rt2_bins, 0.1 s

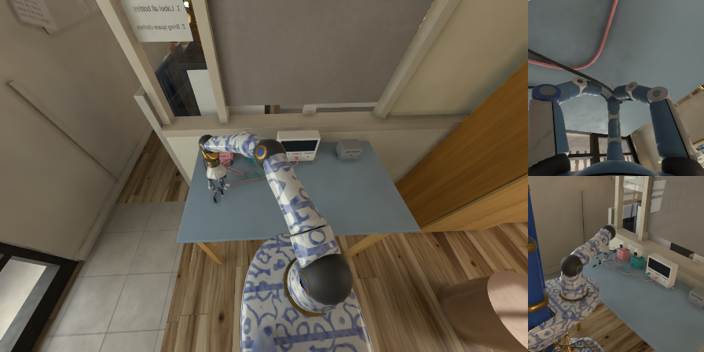R 505 315 42, -28 -5 -96, -95 -15 28, 15, tips 0 -30 133, 8 0 137, -8 1 137. Base. Camera 14 145 786, 60 -5 -80, -9 -100 0

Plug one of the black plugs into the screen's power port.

0 128 128 130 128 128 128 234 128 128 128 129 128 129 127 128 129 128 128 128
